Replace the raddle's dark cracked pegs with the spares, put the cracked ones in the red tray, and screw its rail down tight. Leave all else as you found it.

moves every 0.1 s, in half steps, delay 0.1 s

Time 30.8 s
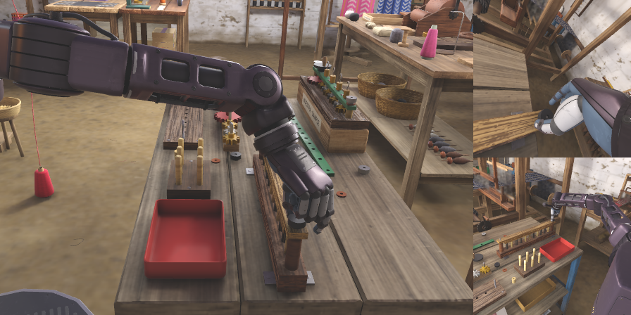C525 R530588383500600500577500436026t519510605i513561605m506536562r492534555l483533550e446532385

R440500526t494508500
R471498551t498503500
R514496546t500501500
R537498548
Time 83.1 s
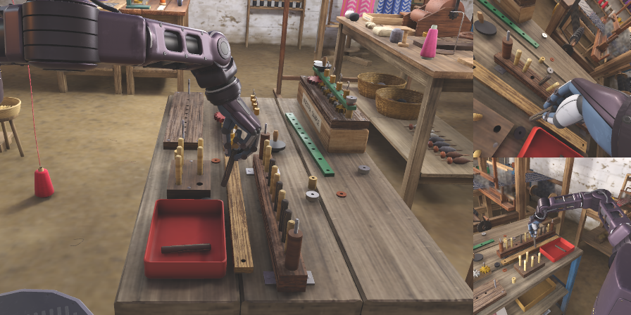C525 R503589439474596501596526502004t513530604i520546605m504546605r492534549l482533544e447526388

R454510381499506542500
R455514383501506540500
R456524387501506540500r499501499l500501500
R466542412500506536500
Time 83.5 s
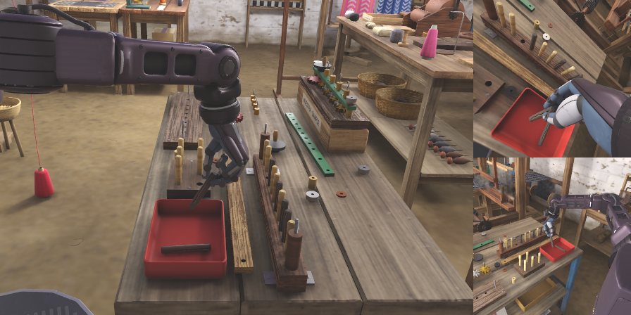C525 R494591417449586502586551498004t513530604i520546605m505546605r492535548l482534543e440530379

R476556439498504530500
R487556470499502520500
R495544489
R499524498
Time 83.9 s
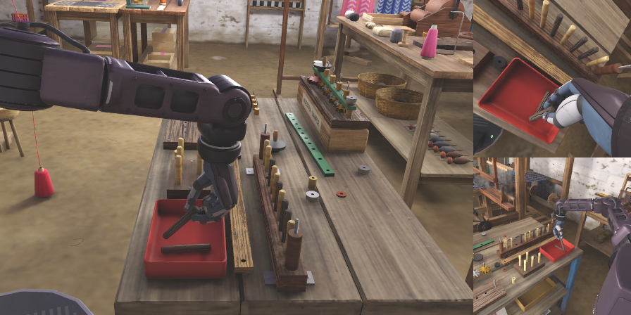C525 R488599403433574505574567496004t513530604i520546605m505546605r491535547l482535543e440534378

R498508501498500501500
hold
hold
hold
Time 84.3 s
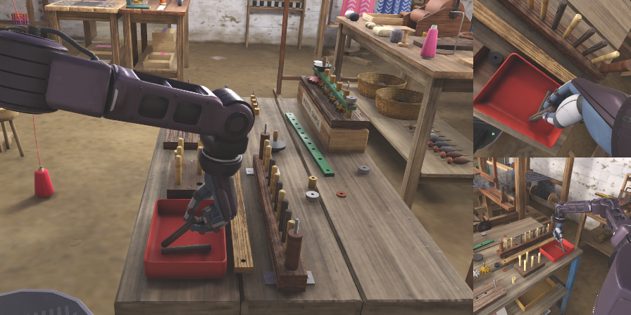C525 R488602403432573504573568496004t513530604i520546605m505546605r491535547l482535543e441535379

Rr500501500
Rt500505499i499498500m500497499
Rt500499500i500501500m500501500r500499500
Rt500498500i500502500m500502500r500499500
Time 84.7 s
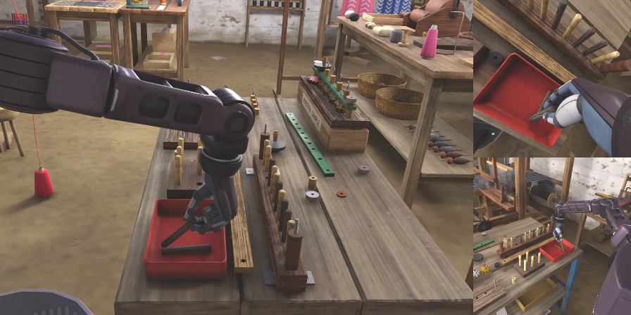C525 R488602403432573504573568496004t513530604i520546605m505547605r491536547l482535543e441535379

Rt500496500i500504500m500504500
Rt500489500i501513500m500513500r500500501l500500501
Rt500489500i500513500m500513500l501498503
Rt500493500i500509500m500509500r500499505l500498504
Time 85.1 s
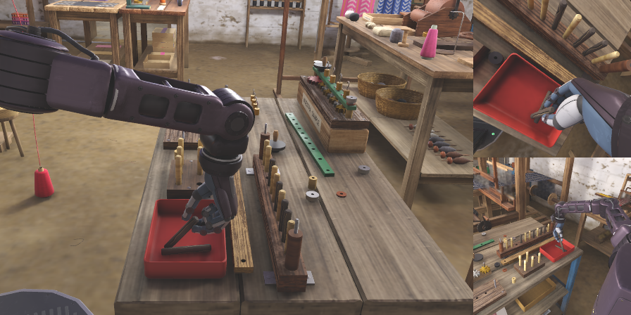C525 R488602403432573504573568496014t513525605i520551605m505552605r491535548l482535543e441535379

Rm501503500r500499504l500499502
Rl500500501
Rr500500502l501500501
hold
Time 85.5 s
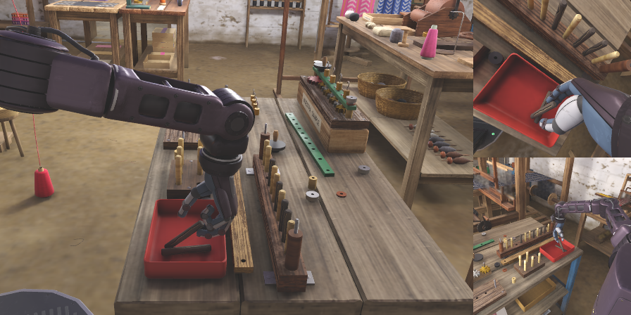C525 R488602403432573504573568496030t513518605i520560605m505561605r492534552l482533546e441535379

Rr500500502l500500501
R504494502r500500502l500500501
R512484504l500500501
R515468512501500494500r500500502l500500501
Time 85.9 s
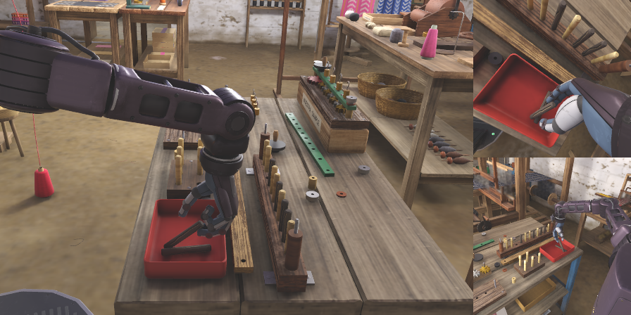C525 R489602403432573504573568495030t513518605i520560605m506561605r492534554l482533548e441535379

R516452523500498486500r500500501l500500501e500478500
R506442542499496477500l500500501
R494442559498494468500l501500501
R481454575499494462500
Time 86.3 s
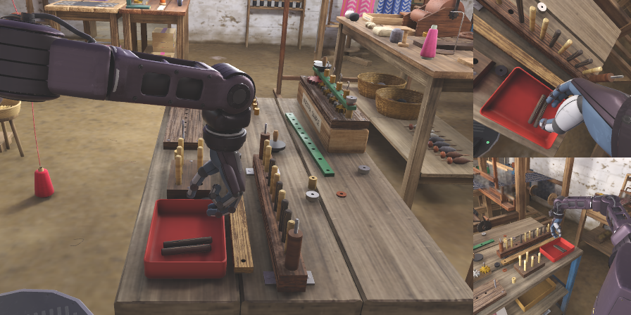C525 R492594408439580503579561497030t513518605i520560605m506561605r492534555l482533549e441532379

R472470584501494461500
R465486588501494461500
R462494590501494461500
R459496593501494461500
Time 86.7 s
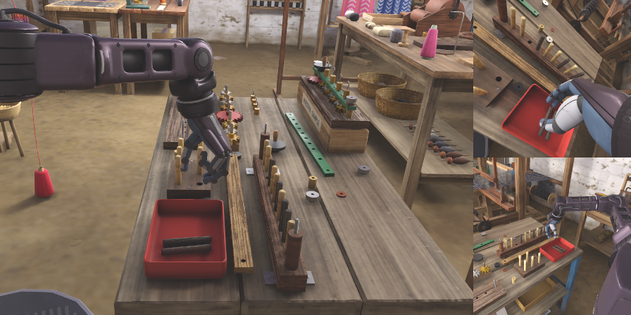C525 R487589423462592500592538500030t513518605i520560605m506561605r492534555l482533550e436531375

R457498594501494461500
R459498593501494461500e523488523
R459500590501494461500e532486534
R463504582502494467500e537486540
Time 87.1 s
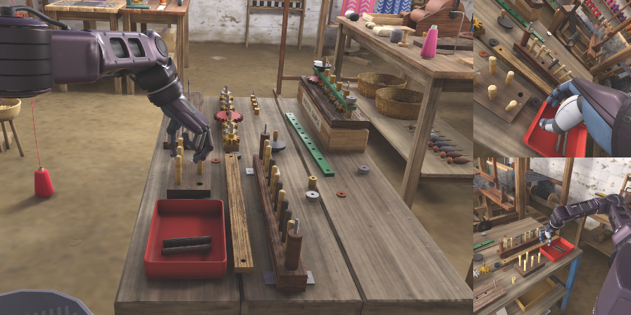C525 R481589441487599499599513504030t513518605i520560605m506561605r492534555l482533550e438530376

R469514569503496479500
R481520547
R488526525501500497500
R497520509
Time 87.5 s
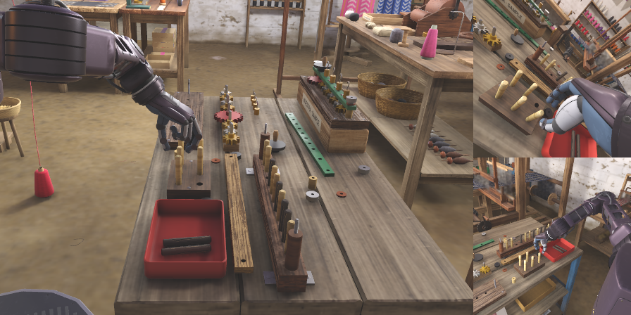C525 R476591452500600500600500506030t513518605i520560605m506561605r492534555l482533550e445528385

hold
R498502501
hold
hold
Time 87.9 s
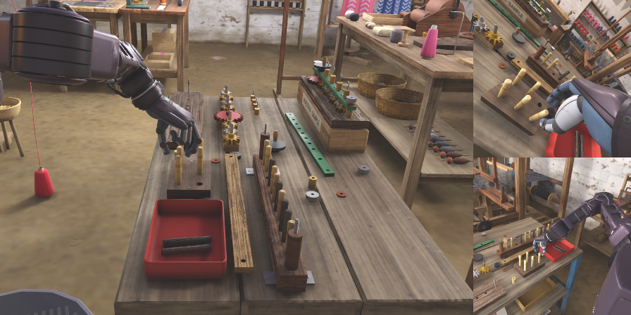C525 R476594453500600500600500506030t513518605i520560605m506561605r492534555l482533550e446529386

R500510500t500505500i500495500m500495500
R500522500
R500528500t500505500i500495500m500494500
R500522500t500505500i499495500m500494500
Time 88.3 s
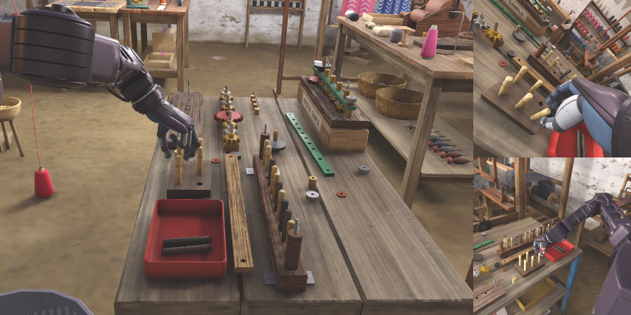C525 R476596452500600500600500506022t513522605i520556605m506556605r492534555l482533550e447530386

R498512501t500504500i500495500m500494500
Rt500504500i500495500m500494500
Rt500504500i500495500m500495500
R498500501t500505500
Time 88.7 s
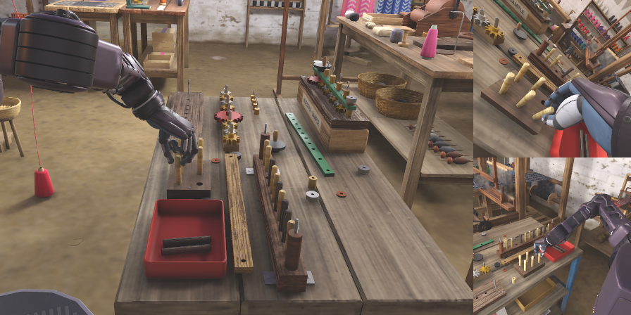C525 R476598452500600500600500506011t513526605i520551606m506550606r492534555l482533550e447532387

Rt500502499m500498499
Rt500506498i499496499m500496498r500500499
Rt501510496i499494497m499494497r500500497l500500498
R498496501t501512496
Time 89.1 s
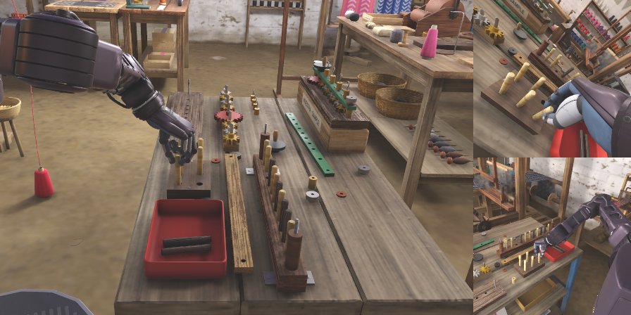C525 R476598452500600500600500506006t513529604i520548606m506547605r492534555l482533550e447532387

R498484501
R504468502t501510497i499494498r500500498l501500498
R522458504i498493498r500500498
R547456505m500498499r500500498l501500498
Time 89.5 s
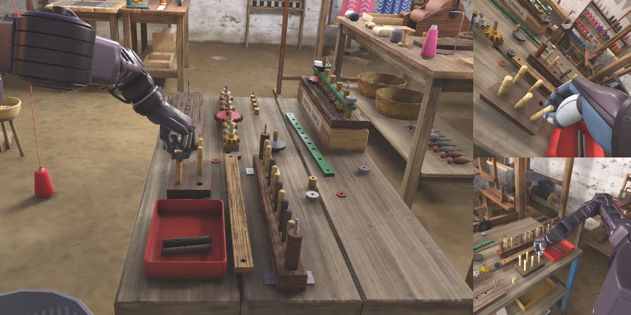C525 R477595452500600500600500506003t513531603i521549605m505544604r492534552l482533547e447531386

R582462508e506478513
R608472510i498491497r500500498l500500498e515478526
R622482517e527480547
R624490523
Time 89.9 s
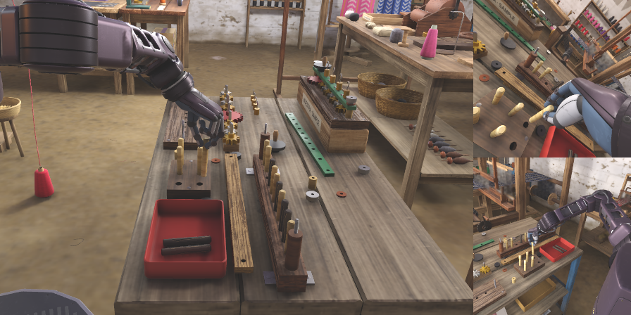C525 R493589454499600500600501506003t513531604i520549605m505544604r492534550l483533545e448527389

R619496526t500509497r500501498l500501499
R613500525
R597504519
R578506513
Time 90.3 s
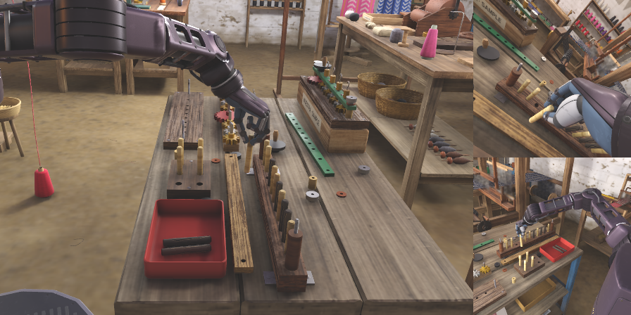C525 R515588458499600500600501506003t513531604i520548605m505544604r492534548l482534544e454526401

R549510508
R525512505
R508510502
hold
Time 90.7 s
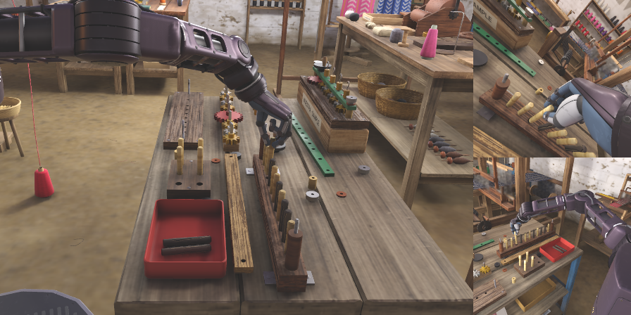C525 R524590460499600500600501506003t513531604i520548605m505544604r492535548l482534544e458528408

hold
Rm501499500r499501499l500501499
hold
Ri499494498l501499501
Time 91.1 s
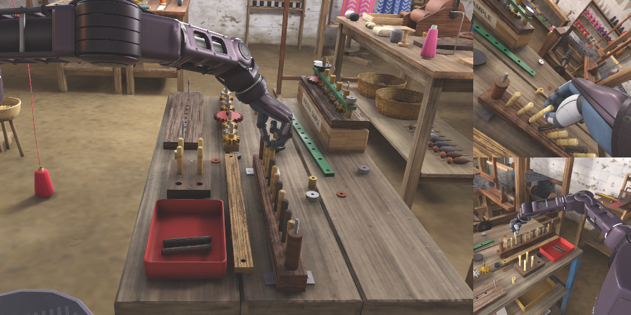C525 R525591460500600500600500506003t513531604i520549606m505545604r492535548l482535543e458528409

Rl501499501
hold
Rt500508497l501499501
hold
Ri498495498m500498499
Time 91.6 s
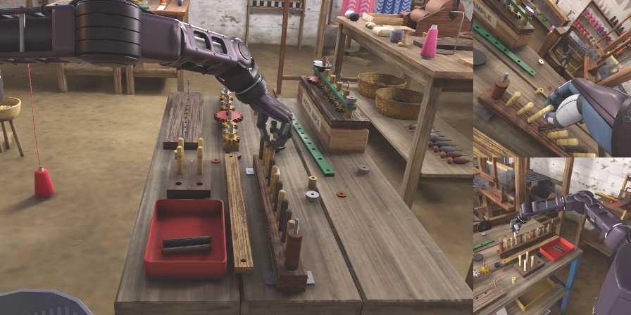C525 R525591460500600500600500506003t513532603i521549606m505545605r491535547l482533544e458528409

hold
hold
hold
hold
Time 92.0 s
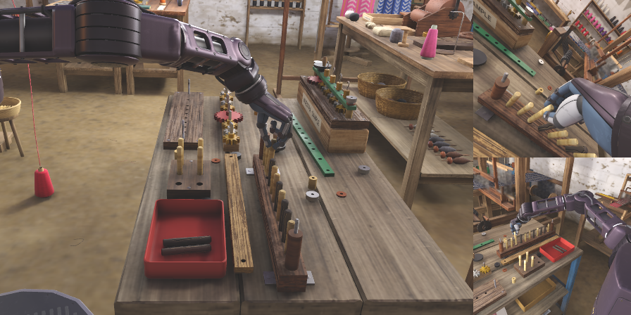C525 R525591460500600500600500506003t513532603i520549606m505545605r491535547l483533544e458528409

R497498499
R496500498
R496502498
R496506498
R496508501
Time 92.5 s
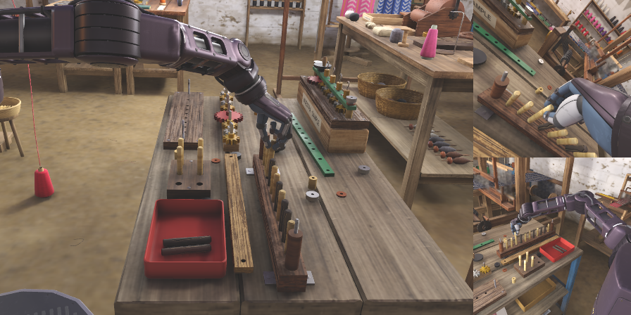C525 R524591459500600500600500506003t513532603i520550606m505545605r491535547l483533544e458529408

R497508502
R497508502
R498498501
hold
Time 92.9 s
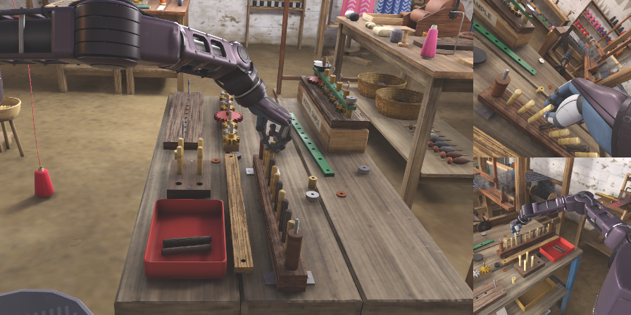C525 R524592459500600500600500506002t513532603i520550606m505545604r491535547l483533544e458529408

hold
hold
hold
hold
R498492501
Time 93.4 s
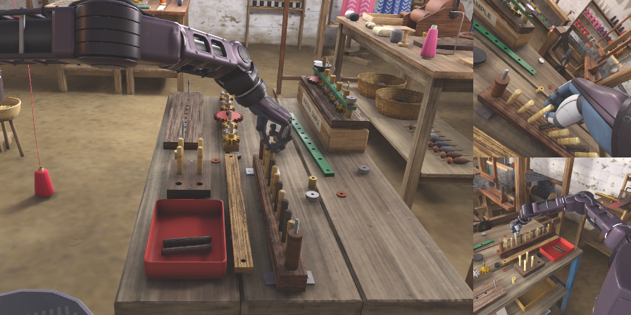C525 R524592459500600500600500506003t512532603i520550606m505545604r491535547l483533544e458529408

R498488501
R498488501
hold
hold
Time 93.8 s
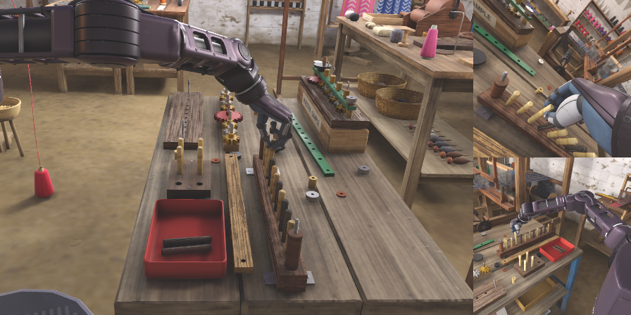C525 R524591459500600500600500506003t512532603i520550606m505545604r491535547l483533544e458529408

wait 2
R498500501
R498502501
R498506501
R498510501
R498512501
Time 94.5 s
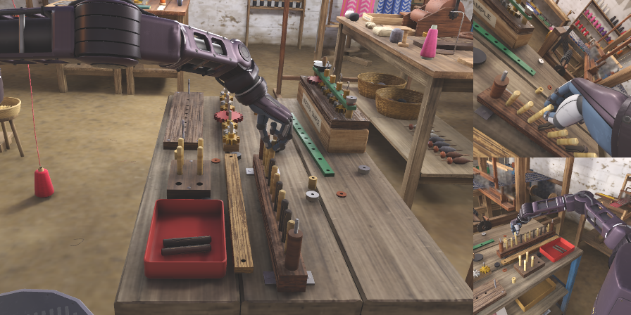C525 R525591459500600500600500506003t512532603i520550606m505545604r491535547l483533544e458529408

R497512502
R498498501
hold
hold
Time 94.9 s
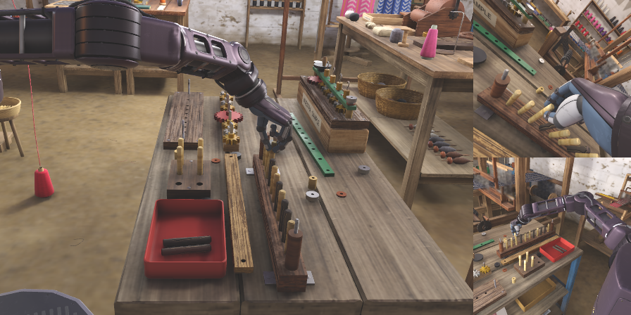C525 R525592459500600500600500506002t512532603i520550606m505544604r491535547l483533544e458530409

hold
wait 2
R497492502
R497486502
hold
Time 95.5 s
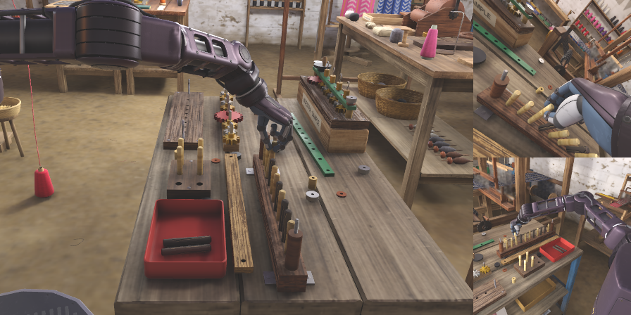C525 R525592459500600500600500506002t512532603i520550606m505544604r491535547l483533544e458529409

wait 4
R498500501
R498504501
R498508501
R497510502
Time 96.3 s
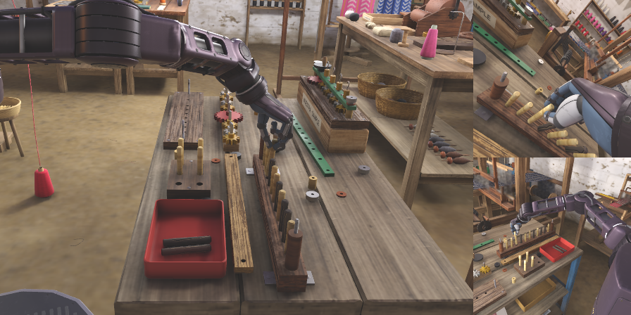C525 R525591459500600500600500506002t512532603i520550606m505544604r491535547l483533544e458529408

R497512502
R496512501
R498498501
hold
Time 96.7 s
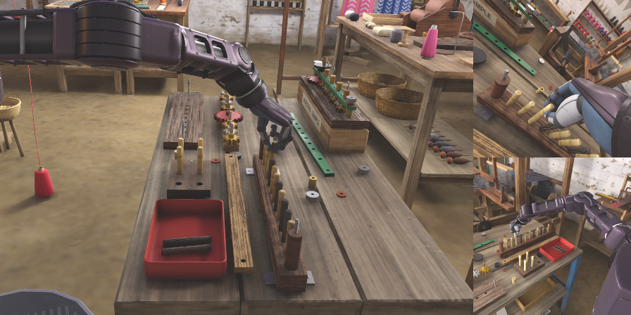C525 R525593459500600500600500506002t512533603i520550606m505544604r491535547l483533544e458530409

hold
hold
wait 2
R498490501
R498484501
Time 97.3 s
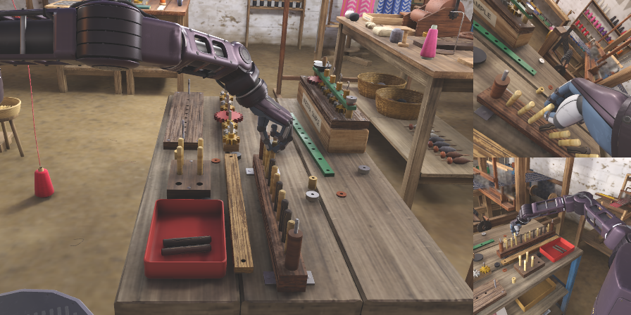C525 R525592459500600500600500506002t512533603i520550606m505544604r491535547l483533544e458530409

hold
hold
hold
R494498499501500494500
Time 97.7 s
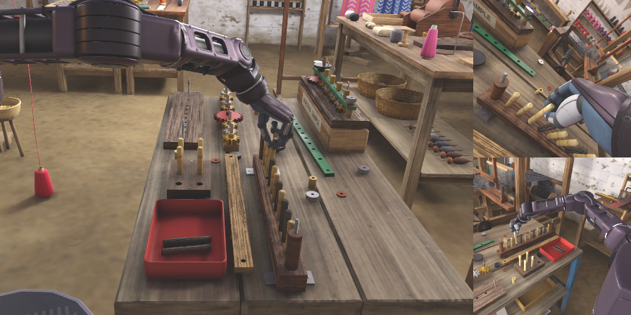C525 R525591459500600500600500506002t512533603i520550606m505544604r491535547l483533544e458529409

R493498497503500491500
R491498494504500488500
R489500495504500488500
R491500497504500488500
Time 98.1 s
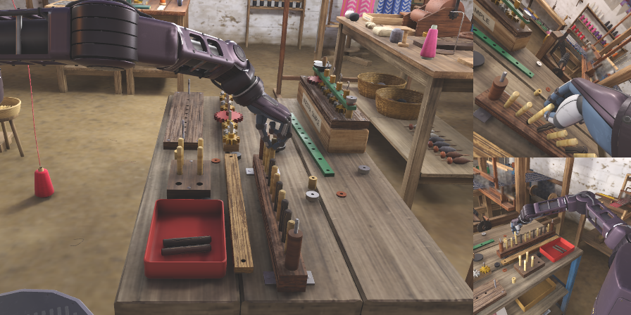C525 R524591459505600502600495506002t512533603i520550606m505544604r491535547l483533544e457529406

R491500497505500489500
R493498497504500492500
hold
hold
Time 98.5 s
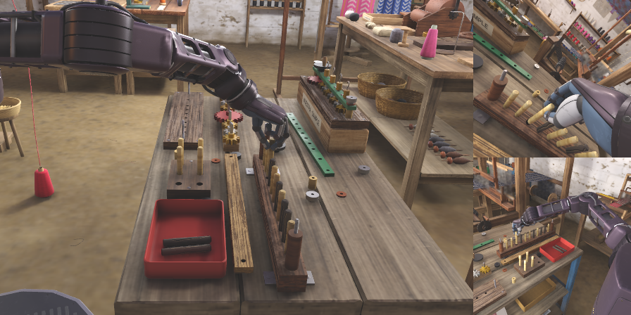C525 R523591458512599504599488506002t512533603i520550606m505544604r491535547l483533544e456530403

hold
R498500501
R498502501
R497506502
R497508502
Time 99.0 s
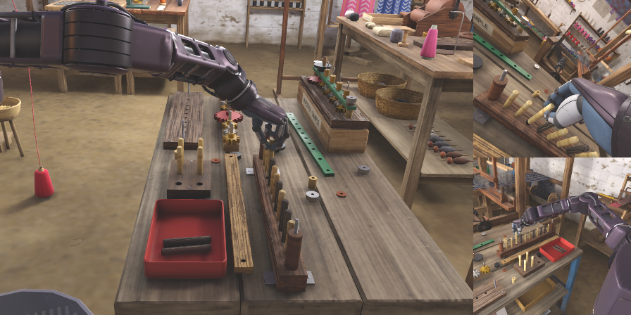C525 R524591458512599505599488506002t512533603i520550606m505544604r491535547l483533544e456530402

R497510502
R498510501
R498510501
R498510501
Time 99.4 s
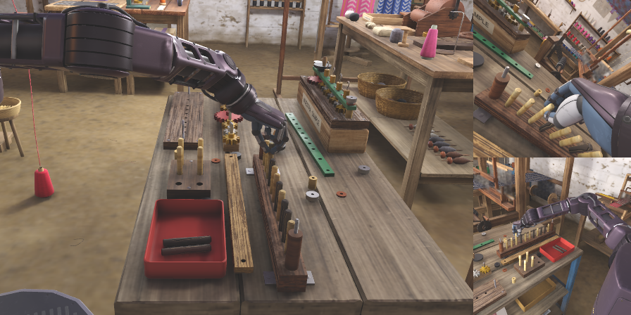C525 R523593458511599505599488506002t512533603i520550606m505544604r491535547l483533544e456531403

R498510501
R498512501
R497512499
R496512501
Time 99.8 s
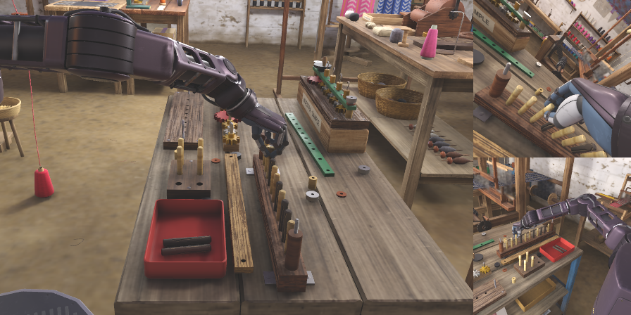C525 R524596458512599505599488506002t512533603i520550606m505544604r491535547l483533544e456532403

R497510502
R498510501
R498508501
hold
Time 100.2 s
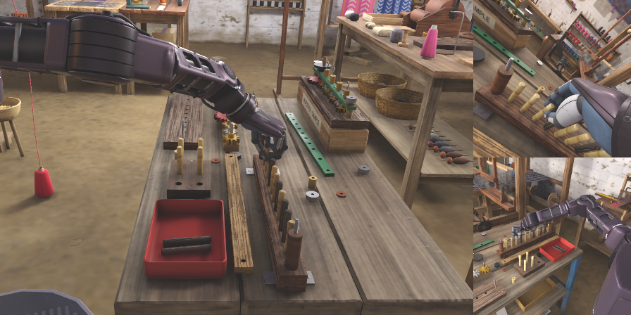C525 R524598458512599505599488506002t512533603i520550606m505544604r491535547l483533544e456534404

hold
hold
Rt500503499i499497499m500499500l500500501
Rt500501500i500499500m500499500l500500501
Rt500498500i500502500m500502500l501500500
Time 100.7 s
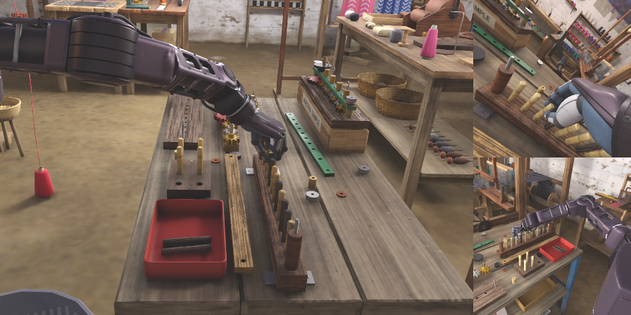C525 R523598458512599505599488506003t512532603i520551606m505544604r491535547l482533544e457534404

Rt500496500i500504500m500505500l501500500
Rt500491500i500508499m500513500r500500501l500500501
Rt501490501m500512501r500499503l500500503
Rt501494501i499504500l500499503
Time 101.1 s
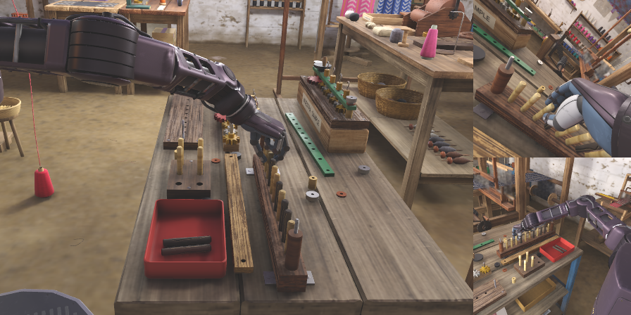C525 R523598458512599505599488506015t512526603i521556605m505552604r491535548l482533545e457534404

Rt501497501i499500500r500499506
Rl500500501
Ri500499500l501500501
R499498498498500501500r500500502l501500501
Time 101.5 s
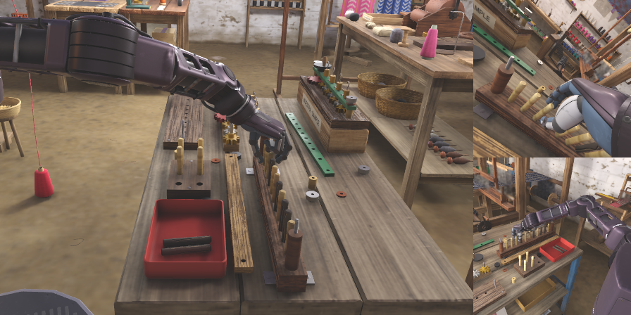C525 R523598458512599505599488506024t513521604i520558605m505557605r491534554l482532548e457534404

R500496493498500504500l501500501
R501494483496500508500l500500501
R503494472494500513500
R502494467496500515500
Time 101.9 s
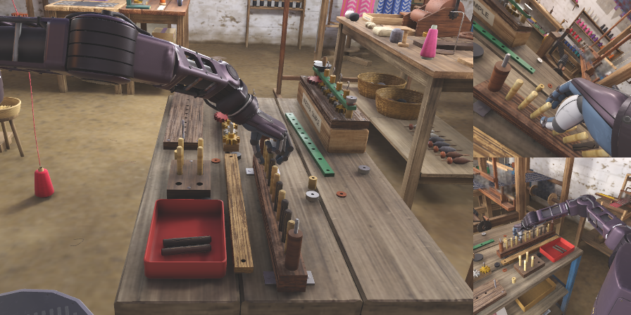C525 R524598456508600503599492506024t513521604i520558605m505557605r491534555l482532549e456533403

R502494474496500512500l500501501
R500496486497500507500
R498498494498500504500
hold
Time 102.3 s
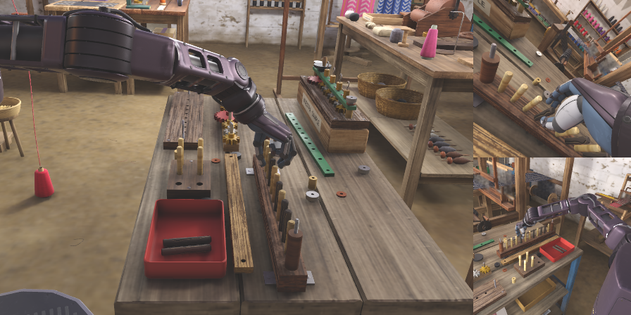C525 R524598451501600501600499506024t513521604i520558605m505557605r491534555l482533550e456532403

hold
hold
R500498500t500505500i500495500m500495500
hold
Ri500494500m500495500
